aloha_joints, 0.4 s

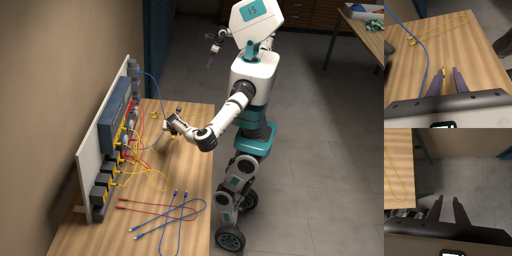R joints 132 90 -127 114 -92 81 -161, 415 -439 191, 25 3 -97, 10 -100 0, 32. L joints 40 76 -65 118 98 -43 -49, 384 195 61, 17 -62 -77, -97 -25 -1, 32. Torso joints 389. Base. Camera -196 1679 1274, 25 -76 -59, -93 -35 6
[0.690, 1.318, -1.126, 2.062, 1.710, -0.756, -0.852, 0.25, 2.302, 1.565, -2.209, 1.990, -1.609, 1.418, -2.813, 0.25, 0.389, 0.000, 0.000, 0.000]

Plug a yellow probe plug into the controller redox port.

[0.655, 1.348, -1.148, 2.147, 1.619, -0.693, -0.756, 0.25, 2.302, 1.565, -2.209, 1.991, -1.609, 1.418, -2.813, 0.25, 0.389, 0.000, 0.000, 0.000]
